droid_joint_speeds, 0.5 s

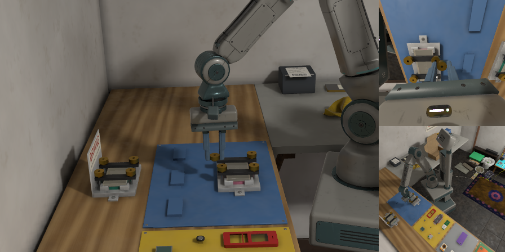R joints 16 14 42 125 -13 46 -79, 417 136 887, 0 0 -100, 93 38 0, 24. Torso joints 416. Camera 39 1336 1484, 32 -87 -38, -94 -33 -5

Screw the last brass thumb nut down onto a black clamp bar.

[0.62, 0.06, 0.33, 0.10, -0.14, -0.05, -1.93, 0.86, -0.001]
